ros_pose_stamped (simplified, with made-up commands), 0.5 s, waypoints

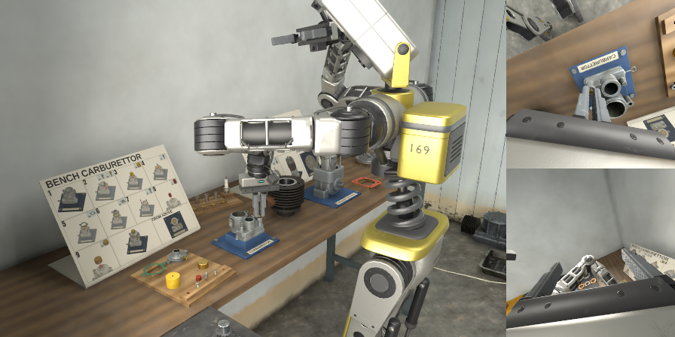R 294 82 1421, 27 96 -7, 95 -27 -15, 110. L 369 129 922, 0 0 -100, 63 78 0, 8. Base. Camera -371 1106 1482, 58 -75 -33, -79 -61 -2
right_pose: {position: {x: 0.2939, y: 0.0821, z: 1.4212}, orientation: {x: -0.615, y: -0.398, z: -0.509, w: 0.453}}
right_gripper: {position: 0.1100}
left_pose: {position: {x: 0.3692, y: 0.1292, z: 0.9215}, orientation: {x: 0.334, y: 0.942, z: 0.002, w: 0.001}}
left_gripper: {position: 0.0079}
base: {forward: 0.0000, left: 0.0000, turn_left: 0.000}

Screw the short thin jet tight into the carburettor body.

right_pose: {position: {x: 0.2938, y: 0.0823, z: 1.4213}, orientation: {x: -0.615, y: -0.398, z: -0.509, w: 0.453}}
left_pose: {position: {x: 0.3692, y: 0.1293, z: 0.9286}, orientation: {x: 0.092, y: 0.996, z: 0.002, w: 0.000}}
left_gripper: {position: 0.0229}
base: {forward: 0.0001, left: 0.0000, turn_left: 0.000}
